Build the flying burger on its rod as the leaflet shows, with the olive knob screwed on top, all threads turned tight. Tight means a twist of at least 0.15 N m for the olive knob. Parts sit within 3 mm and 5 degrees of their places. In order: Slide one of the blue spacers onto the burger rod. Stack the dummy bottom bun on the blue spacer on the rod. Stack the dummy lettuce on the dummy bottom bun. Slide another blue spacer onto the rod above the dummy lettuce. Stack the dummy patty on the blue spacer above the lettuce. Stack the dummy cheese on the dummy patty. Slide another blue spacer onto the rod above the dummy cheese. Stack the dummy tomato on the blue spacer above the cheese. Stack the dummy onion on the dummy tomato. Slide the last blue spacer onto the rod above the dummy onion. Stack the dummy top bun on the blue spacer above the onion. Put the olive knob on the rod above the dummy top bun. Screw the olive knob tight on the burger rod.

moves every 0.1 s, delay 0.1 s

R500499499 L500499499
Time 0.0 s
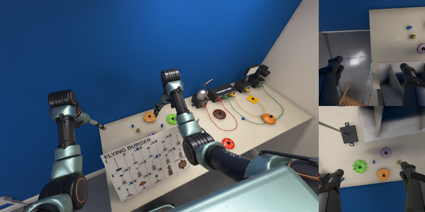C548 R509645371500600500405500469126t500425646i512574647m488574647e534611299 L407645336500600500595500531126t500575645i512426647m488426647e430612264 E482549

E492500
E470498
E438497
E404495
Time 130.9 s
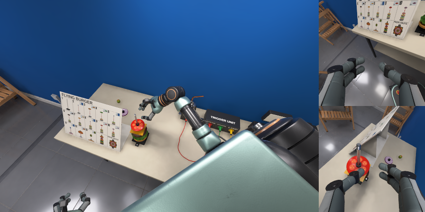C552 R473647358430571506481474595032t500474646i512524646m488524647e555624289 L412660259464568563593527524032t500525646i512476647m488476647e471604154 E470552

R489500517
R495499508
hold
R501499498
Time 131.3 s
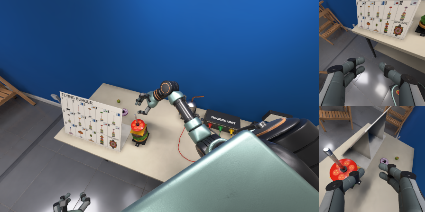C552 R468648365430572505481475595032t500474646i512524646m488524647e548622294 L412660259464569563593527524032t500525646i512476647m488476647e472604154 E470552

hold
hold
B507503500
B519508500
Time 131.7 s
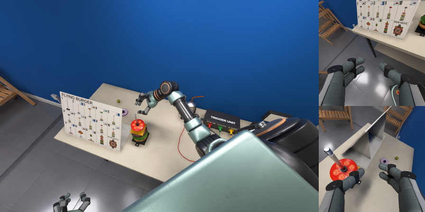C552 R468648365430572506481474595032t500474646i512524646m488524647e548623295 L412660259464569563593527524032t500525646i512476647m488476647e471604154 E470552

B533513500
B544517500
B552521501
B555522501
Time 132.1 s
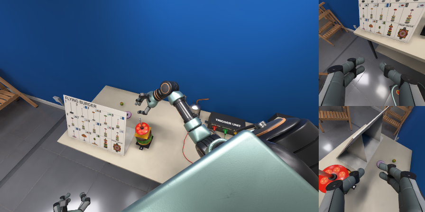C551 R467647366430571506482474595032t500474646i512524646m488524647e545623297 L411659260463568563593527524032t500525646i512476647m488476647e469604156 E470552

B557523501
B552521500
B545518500
B534513500
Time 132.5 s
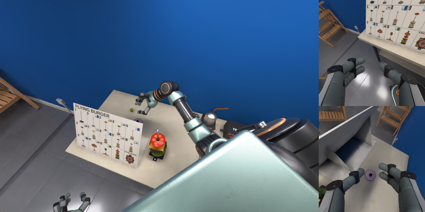C552 R468648365430572506481475595032t500474646i512524646m488524647e549622294 L412660259464569563593527524032t500525646i512476647m488476647e472604153 E470552

B521508500
B509504500
hold
hold
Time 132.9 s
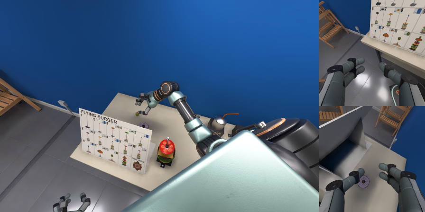C552 R469648364431572506481475595032t500474646i512524646m488524647e550623292 L413660258464569563593527524032t500525646i512476647m488476647e473603152 E470552

hold
hold
hold
hold
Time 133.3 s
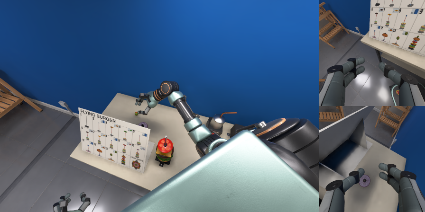C552 R468648366430571506482474595032t500474646i512524646m488524647e547623295 L412660259464568563593527524032t500525646i512476647m488476647e470604155 E470552

hold
hold
hold
R501510498
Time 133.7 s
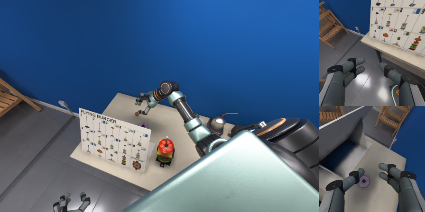C552 R468648365430572506481474595032t500474646i512524646m488524647e548623294 L412660259464569563593527524032t500525646i512476647m488476647e472604154 E470552

R500523500
R500535500
R500545500
R501551499
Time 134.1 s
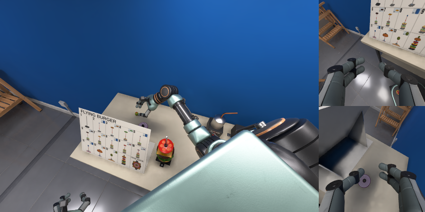C552 R468657365430572506481474595032t500474646i512524646m488524647e547623293 L412660259464569563593527524032t500525646i512476647m488476647e471604154 E470552

R502552499
R502548499
R501543499
R500534499
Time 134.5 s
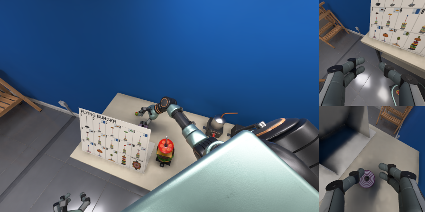C552 R468679365430571505481474595032t500474646i512524646m488524647e545623292 L412660259464569563593527524032t500525646i512476647m488476647e471604154 E470552

R500523499
R501511500
R501503499
hold
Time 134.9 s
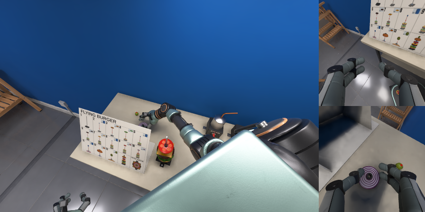C552 R469691365430571506481474595032t500474646i512524646m488524647e542622294 L412660259464569563593527524032t500525646i512476647m488476647e471604154 E470552

hold
R500506499t500505500i500496500m500496500
R500512500t500504499i500498500m500497500
R499513501t500503500i500497500m500497500
